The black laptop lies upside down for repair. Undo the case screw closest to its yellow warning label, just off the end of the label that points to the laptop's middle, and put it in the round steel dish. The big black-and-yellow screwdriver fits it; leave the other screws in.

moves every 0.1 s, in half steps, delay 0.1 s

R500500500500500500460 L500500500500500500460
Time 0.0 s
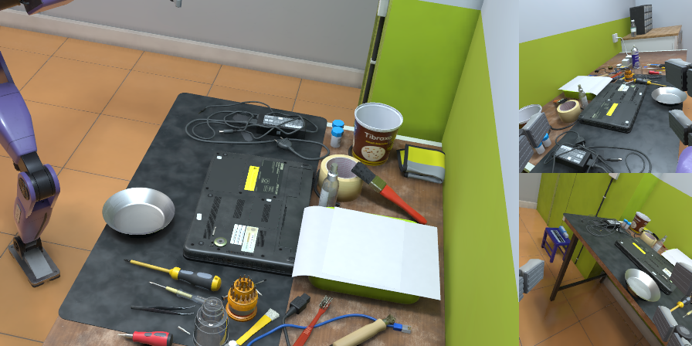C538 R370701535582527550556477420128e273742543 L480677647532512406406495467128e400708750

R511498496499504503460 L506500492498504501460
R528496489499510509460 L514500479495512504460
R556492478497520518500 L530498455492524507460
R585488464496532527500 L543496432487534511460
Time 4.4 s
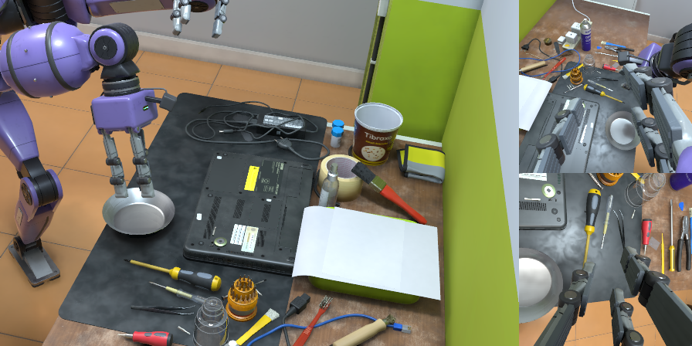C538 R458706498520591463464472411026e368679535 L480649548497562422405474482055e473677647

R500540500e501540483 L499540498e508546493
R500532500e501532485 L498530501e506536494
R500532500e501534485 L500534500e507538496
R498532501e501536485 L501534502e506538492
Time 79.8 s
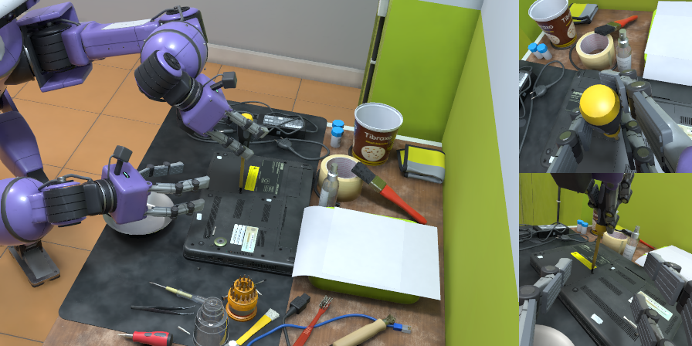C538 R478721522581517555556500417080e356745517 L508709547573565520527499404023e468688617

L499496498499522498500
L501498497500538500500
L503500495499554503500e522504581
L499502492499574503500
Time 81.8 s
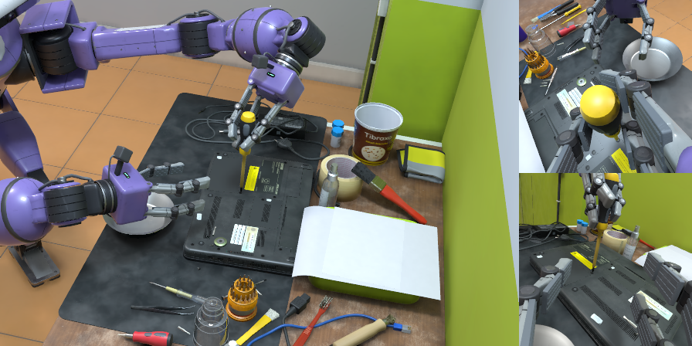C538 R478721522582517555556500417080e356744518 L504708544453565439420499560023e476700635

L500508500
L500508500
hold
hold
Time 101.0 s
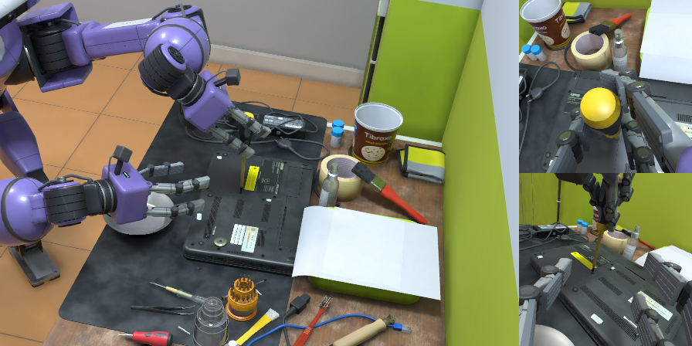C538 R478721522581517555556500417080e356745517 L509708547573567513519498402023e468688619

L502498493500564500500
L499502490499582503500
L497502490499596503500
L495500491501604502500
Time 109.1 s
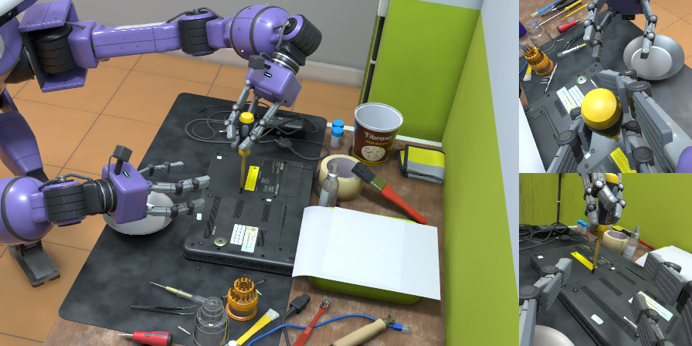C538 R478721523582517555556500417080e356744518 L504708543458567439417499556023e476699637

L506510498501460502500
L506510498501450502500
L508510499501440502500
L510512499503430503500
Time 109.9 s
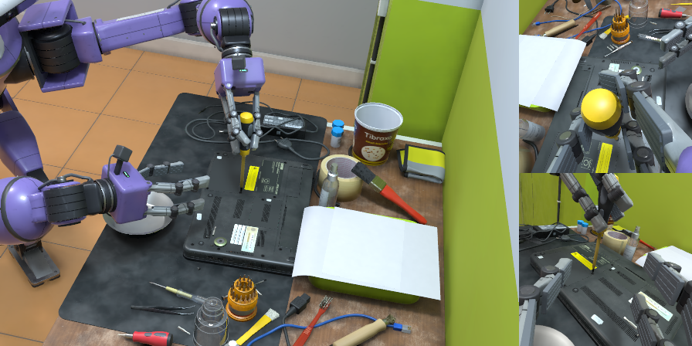C538 R478721523581517556556500417080e356744518 L507708543528566431408499461023e475699663

L509512503501420504500e502484455
L509512503501418502500e503482436
L508510506500418500500e501480418
L508510506501420502500e497480404
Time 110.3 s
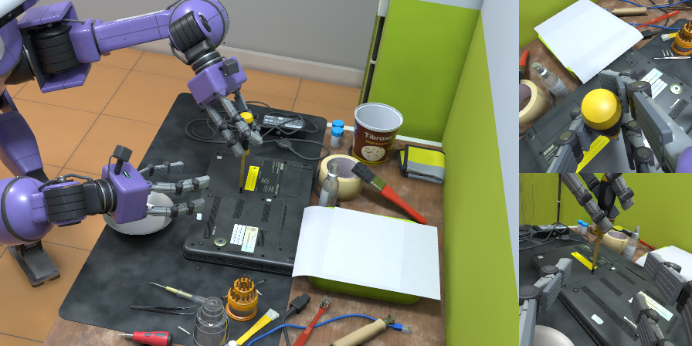C538 R478721522581517555556500417080e357745518 L508708545562567459446498416023e475695650

L506510506500422500500e490480398
L502510508500424500500
L502510508500434500500
L502510506500444500500
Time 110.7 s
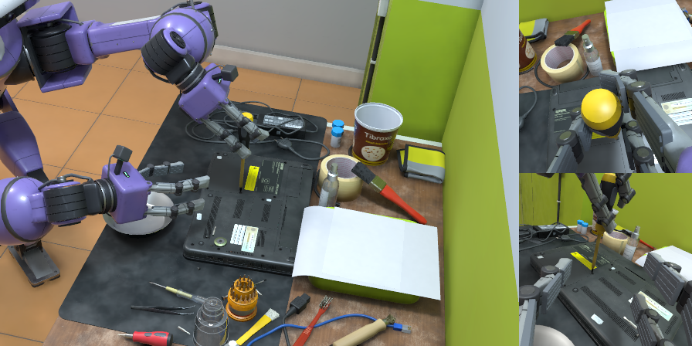C538 R478721522582517555556500417080e357745517 L509709546574567497498498400023e472691628

L502510506500454500500
L501510504500466500500
L501510502500476500500e487490473
L503508501502486499500e489486487
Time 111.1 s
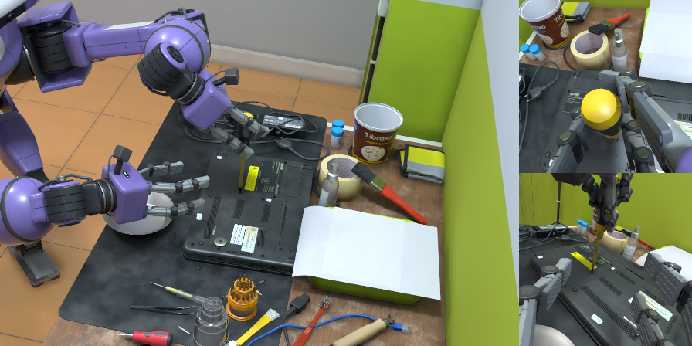C538 R478721522582517555556500417080e356745517 L509709547572567516524497403023e469690619

L502502499500494500500e494490494
L503498501500498500500e497494499
L502496499500506500500
L501496497499516498500
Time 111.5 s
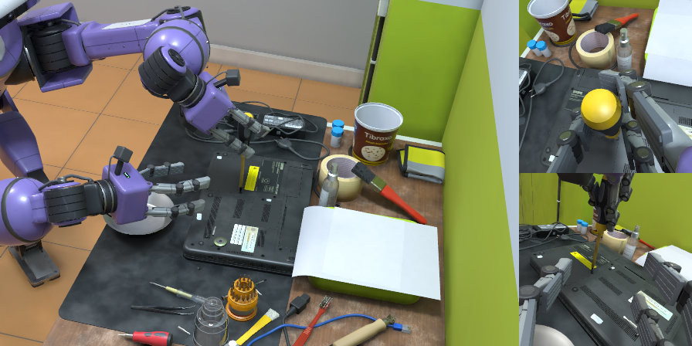C538 R478721522582517555556500417080e356744518 L509708547572567518526498403023e468688618

L501498497500534500500
L501500496500550500500
L500500494498568501500
L499500490499584503500
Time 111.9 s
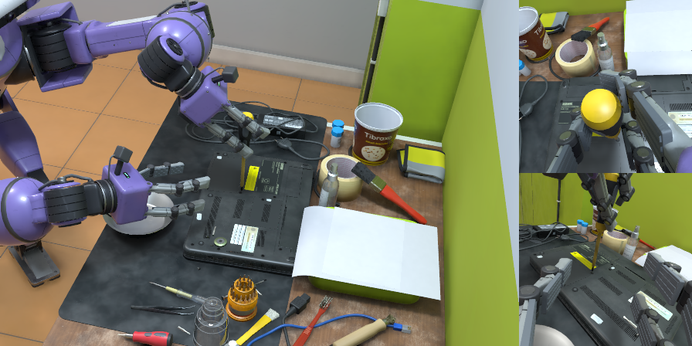C538 R478721522581517555556500417080e356744518 L509708546574566491489498401023e473690633

L498500488501598502500
L494500489501606502500
L491500492499600503500
L492498494499592503500
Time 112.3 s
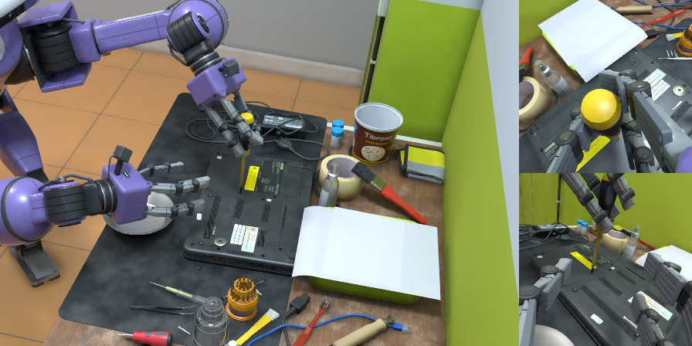C538 R478721522582517555556500417080e356744518 L508708544552568448430499429023e475695652

L492498494498588501500
L492498496498586501500
L493498498498584501500
L491498499498586501500
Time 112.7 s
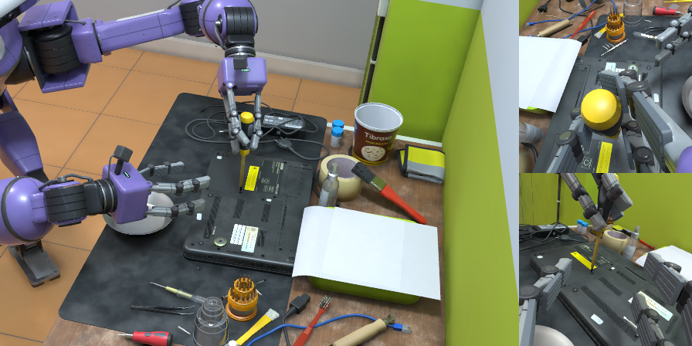C538 R478721523582517555556500417080e356744518 L506708543508568427401498488023e475699662

L491498499498586501500
L491498499498576501500e504492400
L491500499500560500500e499488398
L494498502502542499500
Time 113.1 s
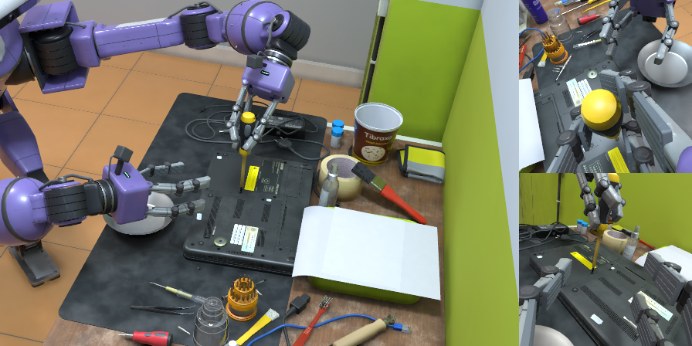C538 R478721522582517555556500417080e356745517 L504708543461566436414498551023e476699641

L496502501502526499500
L498504501500512500500
L497506499
L498506501
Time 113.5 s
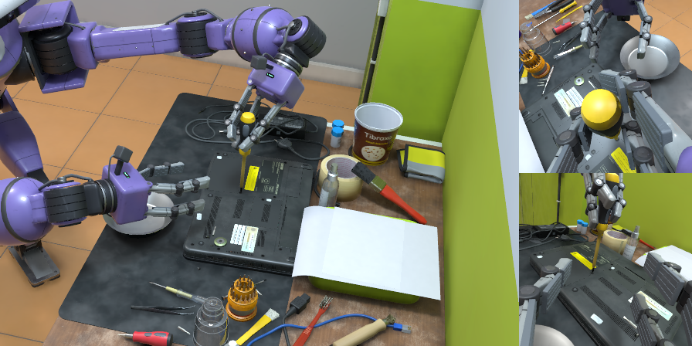C538 R478721522582517555556500417080e356745518 L504708544454567442421498561023e475698633

L500510500
hold
hold
hold
L501510497503496501500
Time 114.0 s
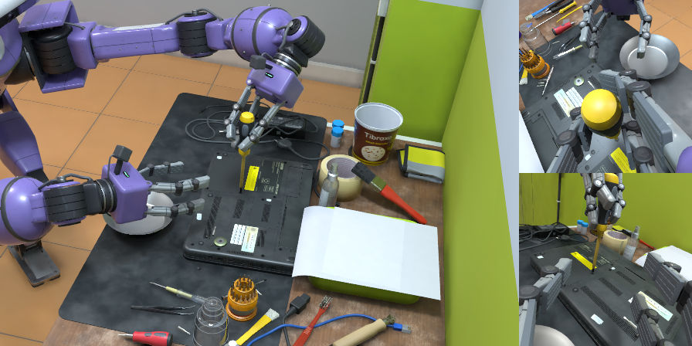C538 R478721522582517555556500417080e356745518 L503708544454567441421499561023e476699634

L501512496504490499500
L503512495504480499500
L505510496503470501500
L508510498503460501500
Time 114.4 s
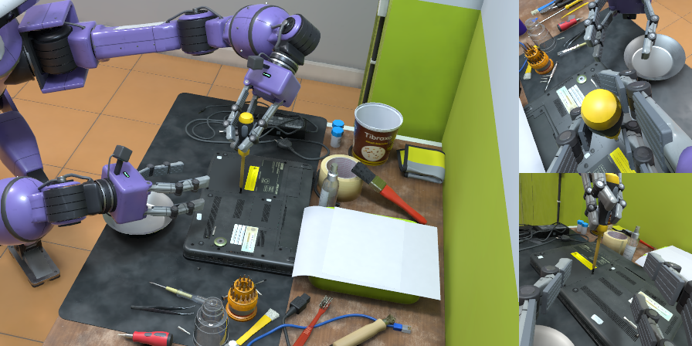C538 R478721522581517555556500417080e357745518 L503708543459568439416499554023e476699639

L508510498503450501500
L510512499501438502500
L511512501501430502500
L511512501503426501500
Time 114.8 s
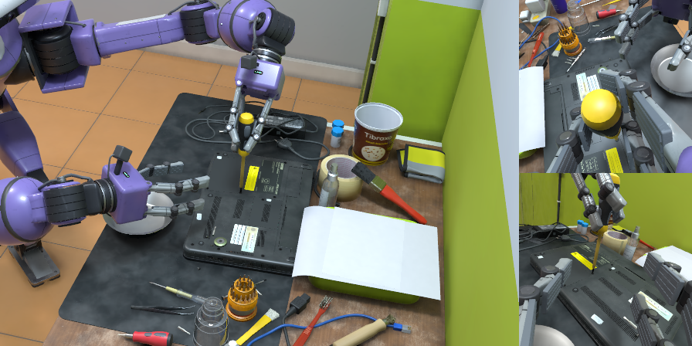C538 R478721522581517555556500417080e356745518 L505708543490567427401499512023e476699659

L511512501503422503500
L511512503503420503500
L511512503501420502500
L509512503501420502500e502484460
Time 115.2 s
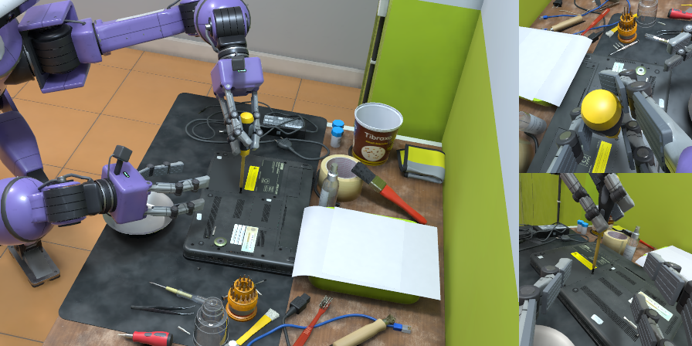C538 R478721523581517556556500417080e357745518 L507708543527568432408498462023e475699662

L510512505501420502500e501478439
L508512506501418502500e500478420
L509512508501418502500
L507510508500422500500
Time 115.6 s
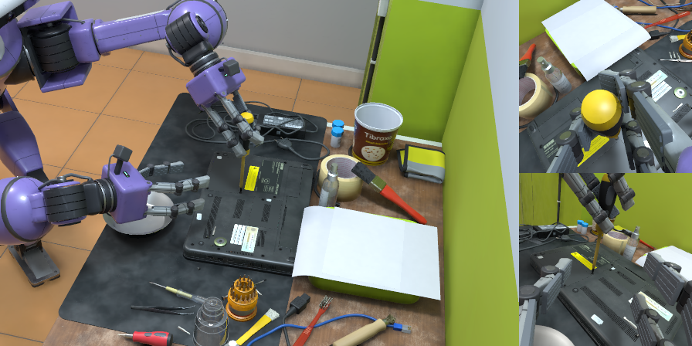C538 R478721523581517555556500417080e357745517 L509708545564568464453497412023e475693644

L505510509500426500500
L502510508502434499500
L502510506502444499500
L502510506500454500500
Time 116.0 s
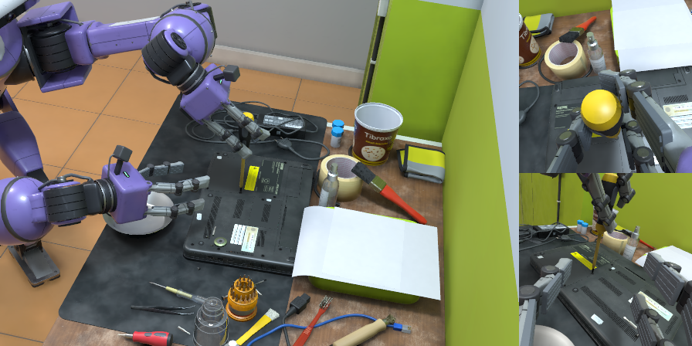C538 R478721522582517555556500417080e356745517 L509709546573568497498497400023e472691628

L502510506500464500500e483490455
L501510504502476499500
L503508501502486499500
L503502501
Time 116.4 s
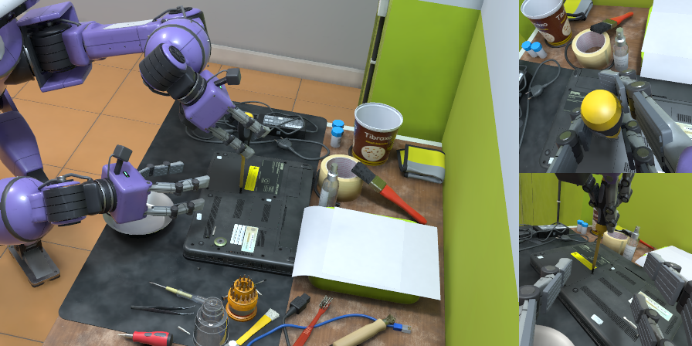C538 R478721522582517555556500417080e356745518 L509708547571568518527497404023e468689617

L503498501e496490499
L502496499500506500500
L502496499500516500500
L501498496500534500500
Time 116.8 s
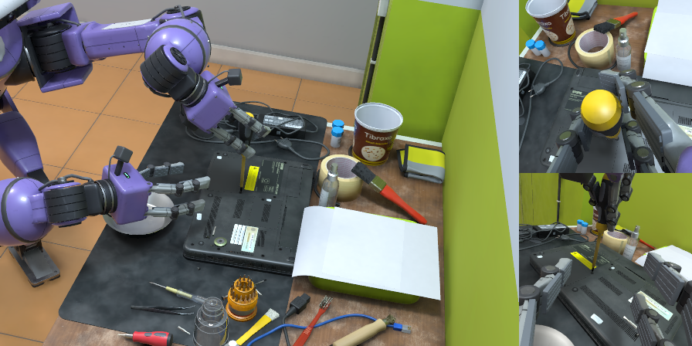C538 R478721522581517555556500417080e357745517 L509708547571568517524498403023e469688619

L500500494500550500500
L499500492498568501500
L499500490499584503500
L497500490501598502500
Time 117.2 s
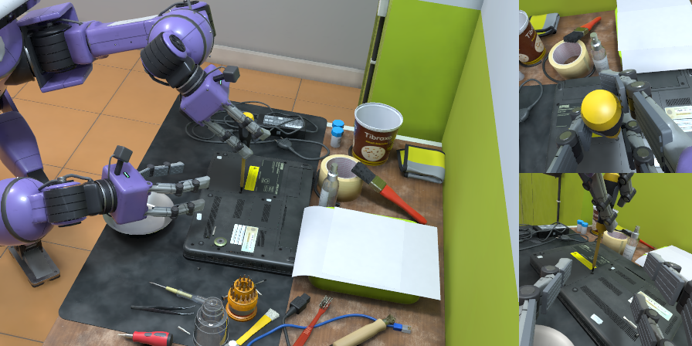C538 R478721522582517555556500417080e356745517 L509708545572568485481498402023e474692638

L494500489501606502500
L493498490499600503500
L491498492496592501500
L490498495496588501500
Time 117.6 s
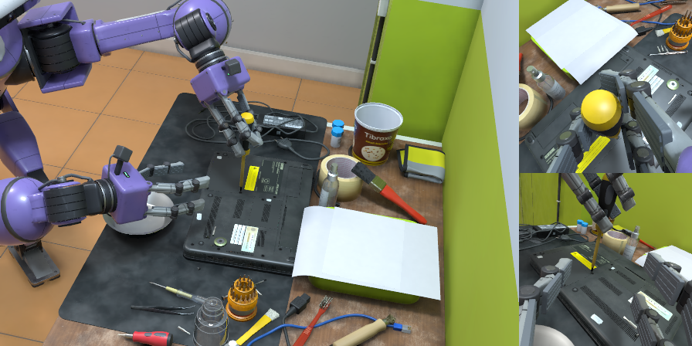C538 R478721522582517555556500417080e356745517 L508708543546569444424499435023e475697656

R500500500 L493498498498584501500
L493498498500584500500
L491498497500586500500
L489500499501586502500
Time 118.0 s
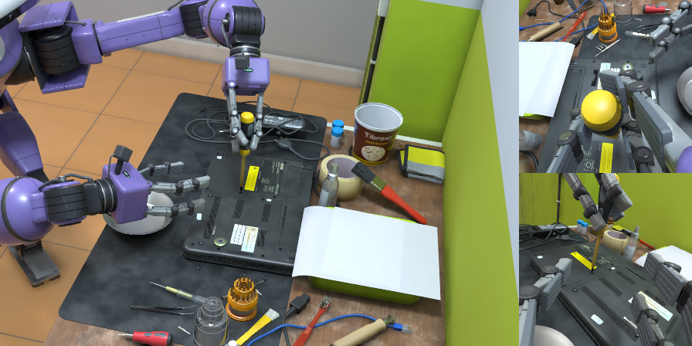C538 R478721522582517555556500417080e356745517 L506708543502568427400498496023e475699659

L490500501499576503500e502492403
L492500501498560501500e499490404
L494498500499540498500
L496502499502524499500
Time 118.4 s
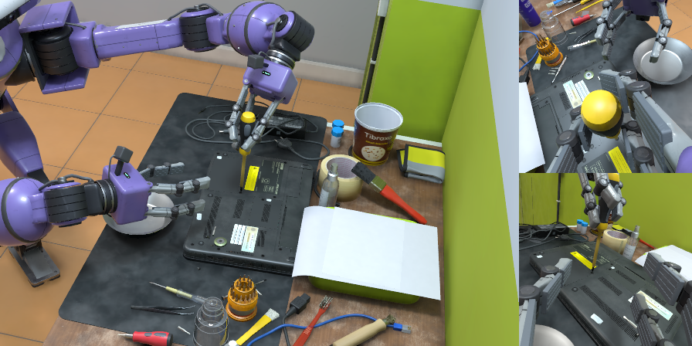C538 R478720522582517555556500417080e356744518 L504708543459567438416498554023e476699637

L498504501502512499500
L500508500
L499508503
L501510502
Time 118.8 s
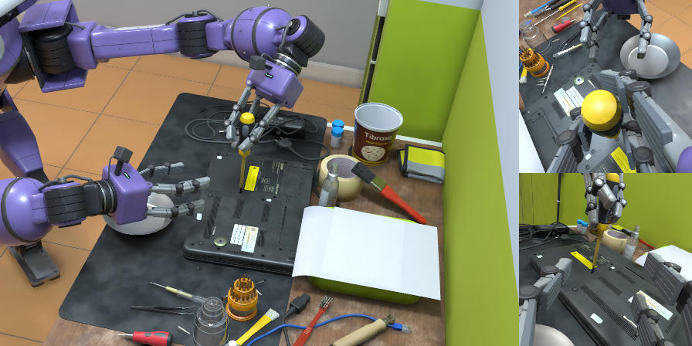C538 R478721522582517555556500417080e356744518 L503708543454568442421498561023e475698633

hold
hold
L501512497503500501500
hold
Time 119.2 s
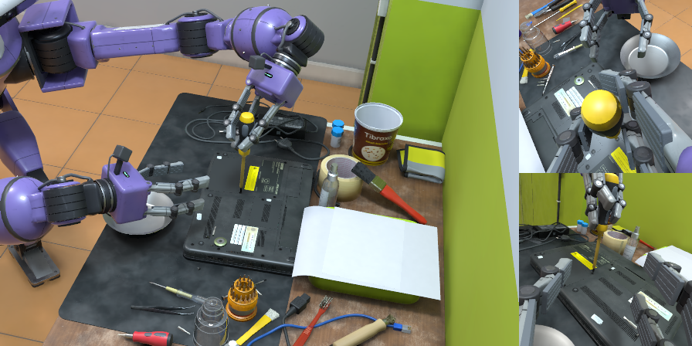C538 R478721522582517555556500417080e356744518 L503708544455567442421499561023e476699634

L502510499503498501500
L502510499501494504500
L504510499501486504500
L504512499503476501500
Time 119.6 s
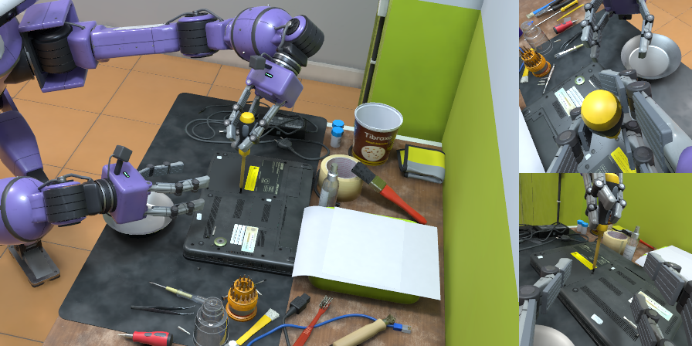C538 R478721522582517555556500417080e356744518 L504708544455567441419499559023e476699635

L506512498503468501500
L506512498503458501500
L508512498503446503500
L508512499501436504500
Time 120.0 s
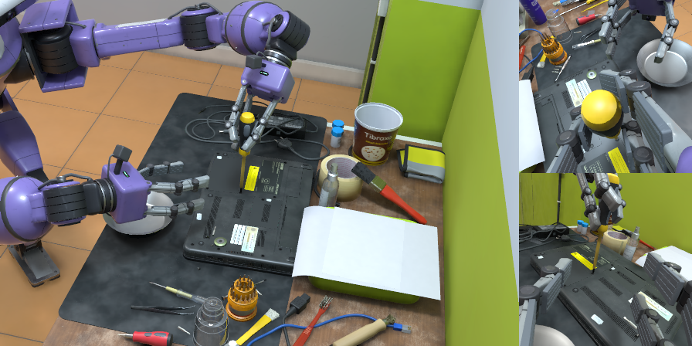C538 R478721522581517555556500417080e356744518 L504708543474567430406498533023e477700652

L509512501501428502500
L509512501503424501500
L511514501503422503500
L511512501501420504500
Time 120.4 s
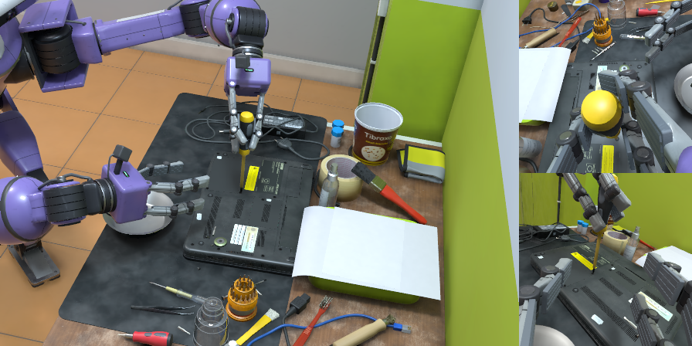C538 R478720523581517555556500417080e356744518 L506708543510567426401499486023e475700663

L509512503501420504500
L508512504501420502500e502484449
L508512504501420502500e502480428
L508510504500420500500e500480414
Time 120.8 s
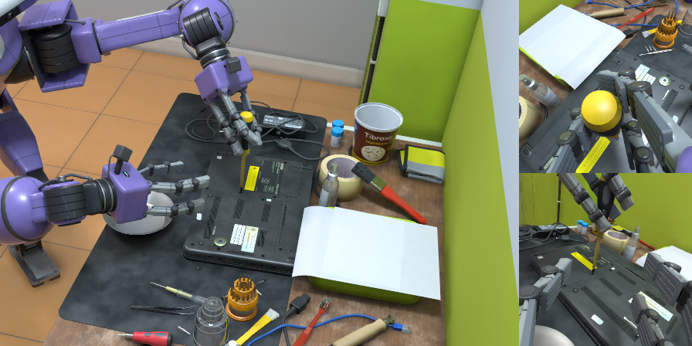C538 R478721523581517555556500417080e356745517 L508708544553567448432497427023e475696653

L506510506500420500500
L504510507500422500500
L504510507500426500500
L502510506500436500500
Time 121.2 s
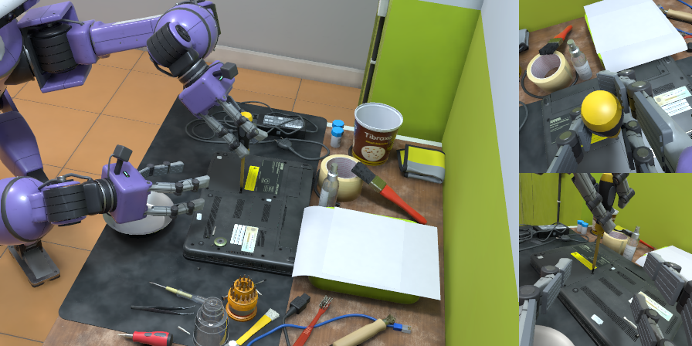C538 R478720522581517555556500417080e356745517 L509708546572567482478497403023e474693637

L502510506500448500500
L502510506500458500500e483492447
L501510504500468500500e483486461
L503510501500480500500e488488476
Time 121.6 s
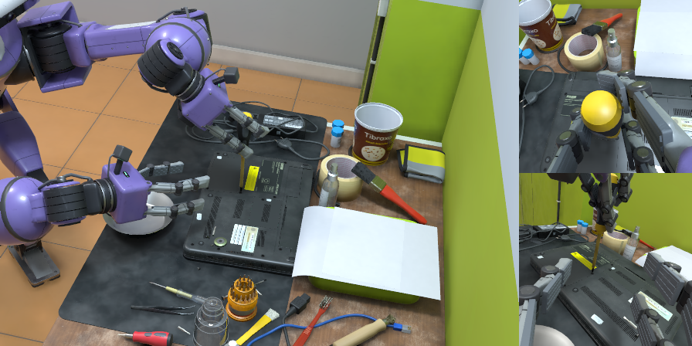C538 R478720522582517555556500417080e356744518 L509708547573567514521497402023e469690619

L503508501500488500500e492490488
L503500501e494490496
L502496499502502499500e497490503
L502496499499510498500e504496511
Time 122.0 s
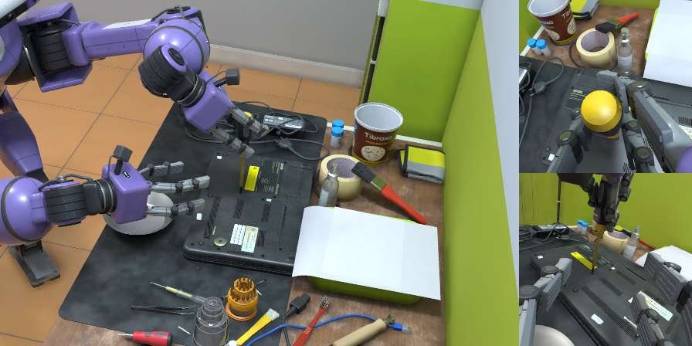C538 R478721522581517555556500417080e356745517 L509708547571567519529497404023e468688617

L499496498497520499500
L501500496500538500500
L502500493501556502500
L501500491501574502500
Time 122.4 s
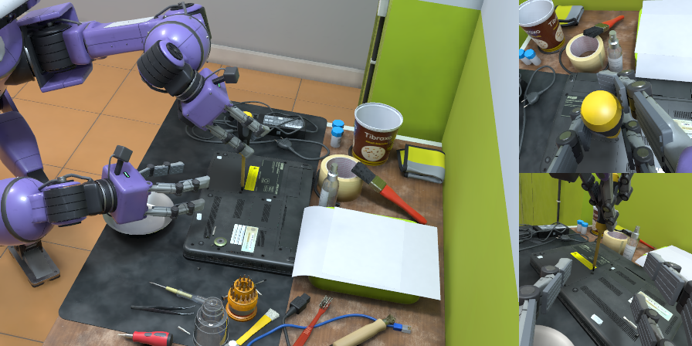C538 R478721522581517555556500417080e356745517 L509708547575567503506498400023e471689628

L499500490499588503500
L496502489499600503500
L493500492499604503500
L492498494498598501500
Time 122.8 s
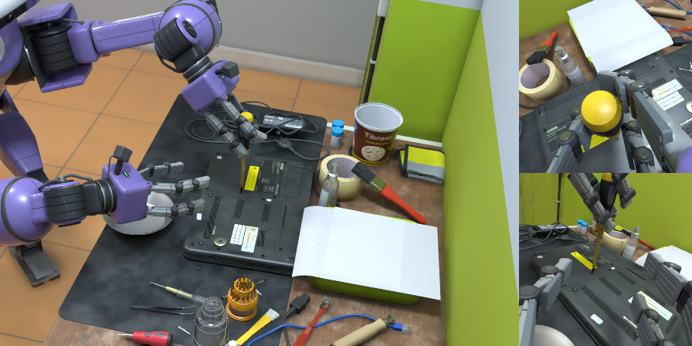C538 R478721522582517555556500417080e356745517 L509708544563568461449498414023e475694648

L492498494498592501500
L492498494500586500500
L492498496498584501500
L493498498498584501500
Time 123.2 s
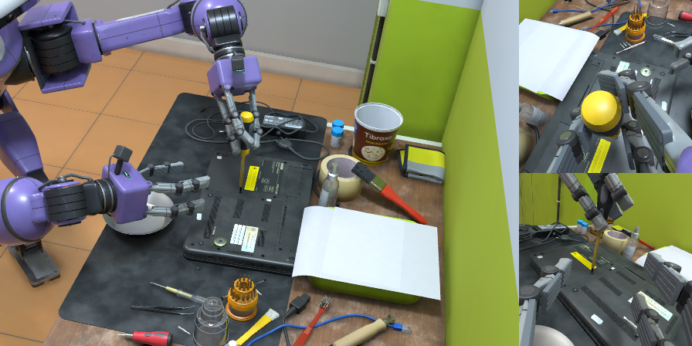C538 R478721522582517555556500417080e356745517 L506708543516568429403498476023e475699662

L493500498500586500500
L491498499500586500500e506496408
L491498499498572501500
L492498501498554501500
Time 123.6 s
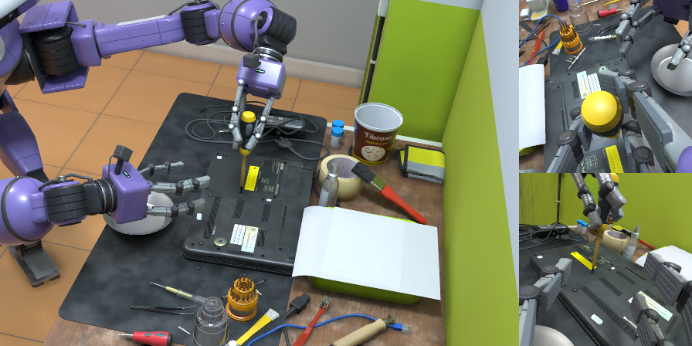C538 R478721522582517555556500417080e356744518 L505708543470567432408498539023e476699645

L494502500502536499500
L496502499502522499500
L496504499
L498506501
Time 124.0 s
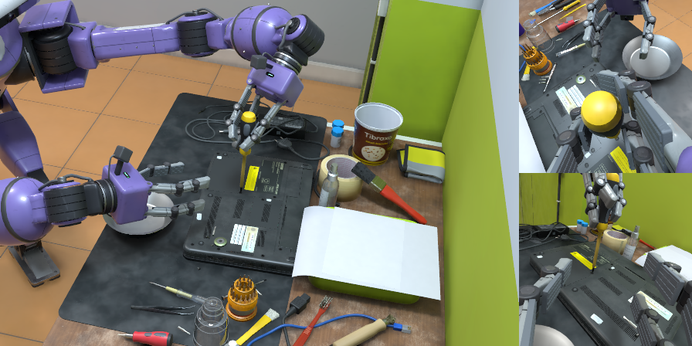C538 R478721522582517555556500417080e356744518 L504708544454567442420498560023e475698634

L500508500
L500510500
hold
hold
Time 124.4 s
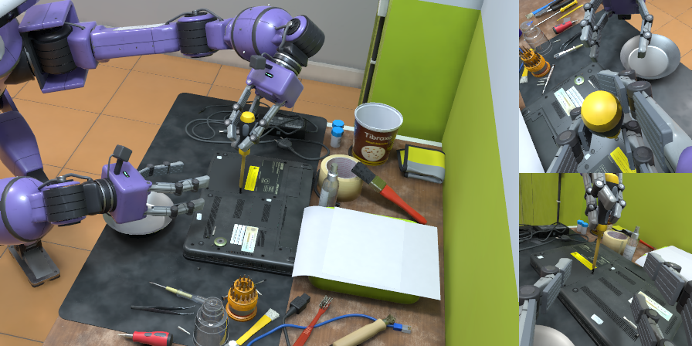C538 R478720522582517555556500417080e356744518 L503708544455567441420498560023e476699634

hold
L501512497504496501500
L501512496504490499500
L503512497504482501500
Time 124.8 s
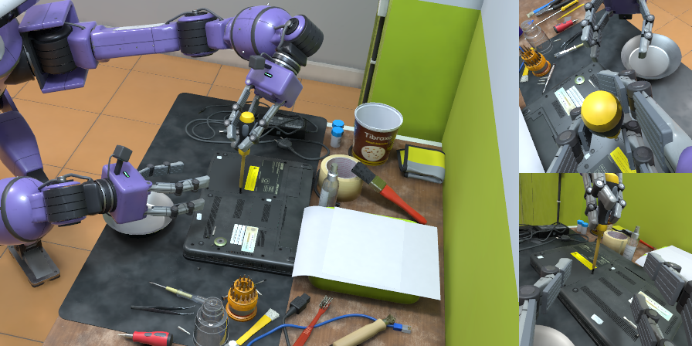C538 R478721522582517555556500417080e356744518 L503708543457568440418499557023e476699636

L506512498503472501500
L508512498503460501500
L508512498503450501500
L510512497503438501500
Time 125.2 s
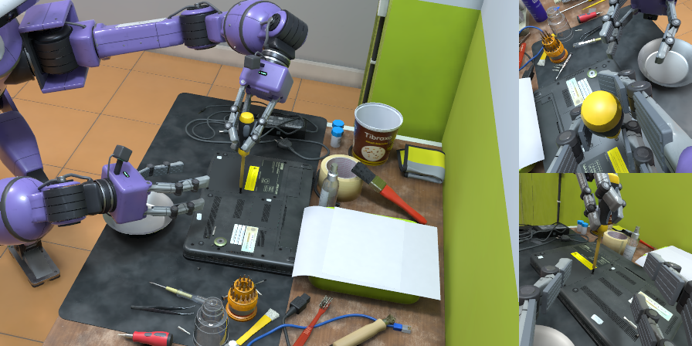C538 R478720522581517555556500417080e356744518 L504708543476568431405498532023e476700650

L510512499503430501500
L511512501503426501500
L511514503503422503500
L511514503503420503500
